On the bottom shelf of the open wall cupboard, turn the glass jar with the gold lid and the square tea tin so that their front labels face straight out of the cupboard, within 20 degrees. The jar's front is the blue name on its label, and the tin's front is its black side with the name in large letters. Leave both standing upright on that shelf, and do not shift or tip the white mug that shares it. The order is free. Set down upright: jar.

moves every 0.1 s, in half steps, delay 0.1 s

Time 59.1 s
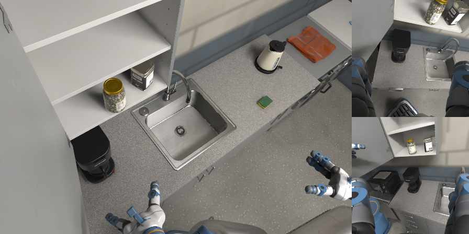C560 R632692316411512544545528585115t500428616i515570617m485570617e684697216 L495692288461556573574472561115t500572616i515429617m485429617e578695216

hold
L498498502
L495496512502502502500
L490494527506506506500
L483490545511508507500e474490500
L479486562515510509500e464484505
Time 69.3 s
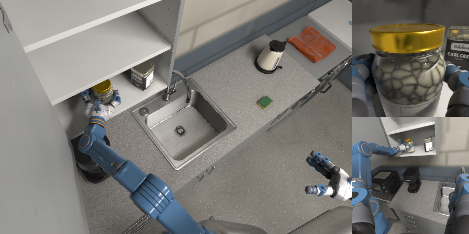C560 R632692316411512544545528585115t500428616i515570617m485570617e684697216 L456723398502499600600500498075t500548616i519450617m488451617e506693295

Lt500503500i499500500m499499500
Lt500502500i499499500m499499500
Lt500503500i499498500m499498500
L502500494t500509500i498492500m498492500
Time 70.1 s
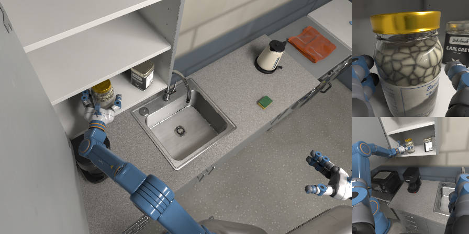C560 R631692316411512544545528585115t500428616i515570617m485570617e684697216 L456725392501500600600500499100t500562616i516439617m486440617e508690291

L514490423500482500500
L527492428494476498500t500501500i500499500
L542500449486474499500
L562510475482476499500t500502500i500498500m500499500
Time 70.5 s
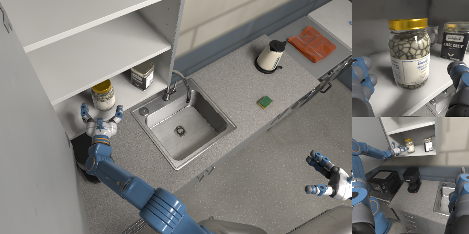C560 R631692316411512544545528585115t500428616i515570617m485570617e684697216 L460724377485503599599500515103t500563616i515438617m485438617e519681277

L579518504482480497500t500501500
L584524528486488497500t500501500i500498500m500498500
L582524546494500498500
L575516560504508502500t500501500m500498500
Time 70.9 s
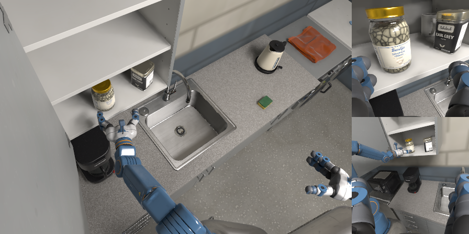C560 R632692316411512544545528585115t500428616i515570617m485570617e684697216 L477728379474514595597501526106t500565616i515436617m485437617e524678272

L567510569512514501500i500499500
L560500572516516501500t500502500i500499500m500499500
L549488568516518501500i500499500
L532478554514514501500i500499500m500499500
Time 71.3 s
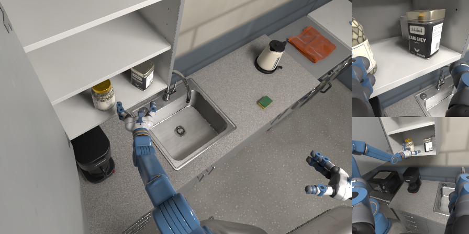C560 R632692316411512544545528584115t500428616i515570617m485570617e684697216 L492729394484505599599500516109t500566616i515435617m485435617e520681282

L514470531508508501500
L503474512504504502500
L500486502502502500500
hold
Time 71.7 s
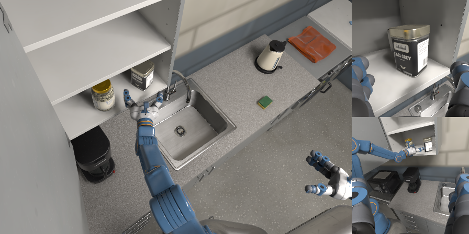C560 R632692316411512544545528585115t500428616i515570617m485570617e684697216 L495724400489500599599500511111t500567616i515434617m485434617e520682284

hold
hold
L492502507500506500500
L485504513500514500500
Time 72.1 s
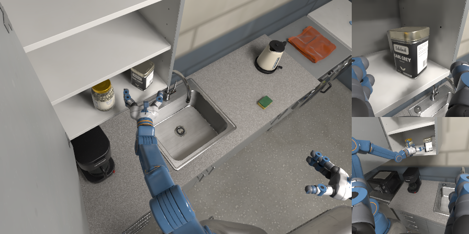C560 R632692316411512544545528585115t500428616i515570617m485570617e684697216 L495724400490500600600500510111t500567616i515434617m485434617e519682285

L478506524500522500500
L475508536500528500500
L478510548500530500500
L484508555500530500500
